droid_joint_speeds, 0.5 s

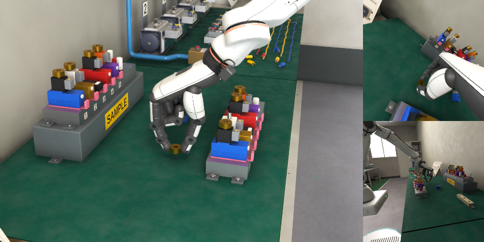R joints -31 15 112 -49 30 55, 608 271 42, 0 0 -100, 100 2 0, 8, tips 22 45 176, 22 86 178, 9 62 91, -14 58 81, -31 59 73. Torso joints 396. Base. Camera 350 1157 517, 24 -88 -41, -96 -27 2

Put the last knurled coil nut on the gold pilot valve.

[-0.02, -0.40, 0.07, 0.23, 0.32, -0.44, 1.00, 0.000, 0.000, 0.000, 0.000, 0.000, 0.000, 0.000, 0.002, -0.001, 0.001, 0.003, -0.002, 0.000, 0.000, 0.000, 0.000, 0.000, 0.000, 0.000]
